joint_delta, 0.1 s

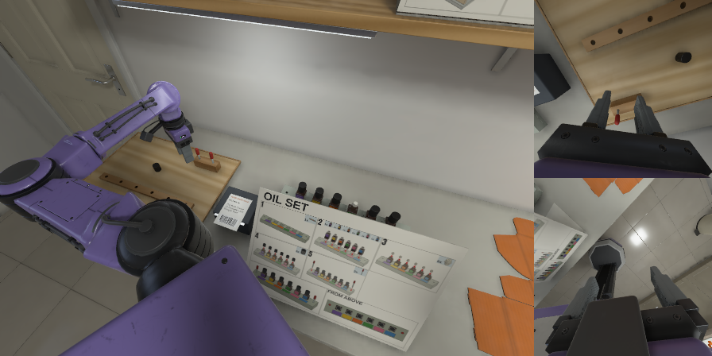R joints 162 76 57 130 0 -140 109, 310 -279 1242, 0 0 -100, 0 -100 0, 94. L joints 98 126 82 100 -60 -108 11, 212 670 1001, 0 0 -100, -4 100 0, 42. Torso joints 827. Base. Head 53 50. Camera 96 61 1539, 39 51 -77, 80 -60 0

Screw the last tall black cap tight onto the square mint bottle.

R500499500499500500500500 L544491490331480488343501 B500500500 E500500
